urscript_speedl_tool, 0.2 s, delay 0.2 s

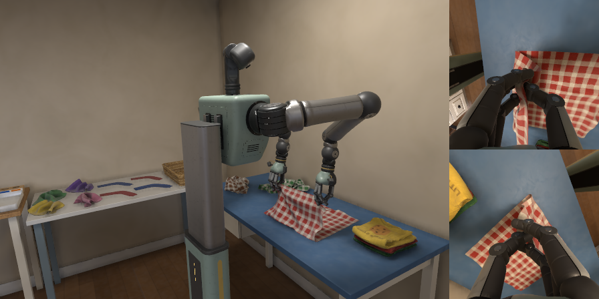R 437 547 1306, -15 98 -9, -99 -15 4, 0, tips 0 7 141, 23 -11 141, 0 18 152, -23 -10 141. L 263 562 1575, -19 98 -7, 85 19 49, 0, tips 0 -1 141, 23 6 141, 0 -15 149, -23 4 142. Base. Camera 1559, -1 21 98, 100 5 0

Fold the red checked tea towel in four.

speedl(in_tool([-0.069, -0.097, 0.038, 0.08, -0.05, -0.01]), a=5) # right
rq_move(255) # right
set_thumb([0.000, 0.000, 0.000]) # right
set_index([0.000, 0.000, 0.000]) # right
set_middle([0.000, 0.000, 0.000]) # right
set_ring([0.000, 0.000, 0.000]) # right
speedl(in_tool([0.004, 0.110, 0.027, -0.01, 0.12, -0.02]), a=5) # left
rq_move(255) # left
set_thumb([0.000, 0.000, 0.000]) # left
set_index([0.000, 0.000, 0.000]) # left
set_middle([0.000, 0.000, 0.000]) # left
set_ring([0.000, 0.000, 0.000]) # left
set_base([0.000, 0.000, 0.00])
